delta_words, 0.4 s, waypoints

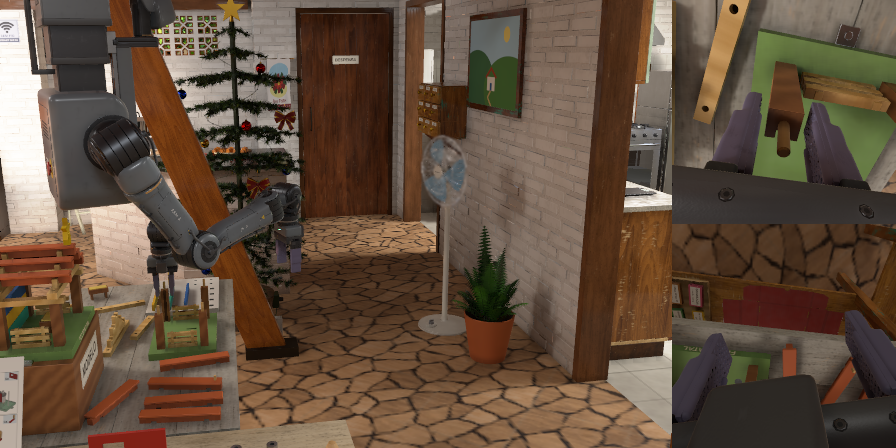R -149 613 1928, 0 100 0, 46 0 -89, 94. L -577 767 2122, 0 100 -1, 99 0 17, 36. Base. Camera 1692, 0 25 97, 100 1 0

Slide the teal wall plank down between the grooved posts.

R right 0 L left 8 up 32 away 48 tipaway 0 close 13 B500500500
